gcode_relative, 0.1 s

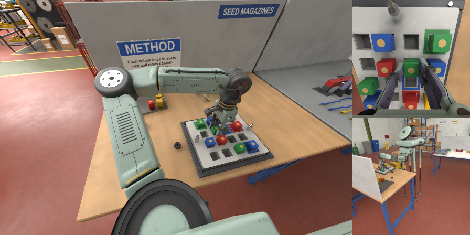R 522 -272 55, 0 0 -100, 100 3 0, 33. Base. Camera 233 -17 498, 66 -14 -74, -21 -98 0

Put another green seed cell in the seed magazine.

G91 G1 X0.0 Y0.0 Z0.0 A0.0 B0.0 C0.0 S43.5
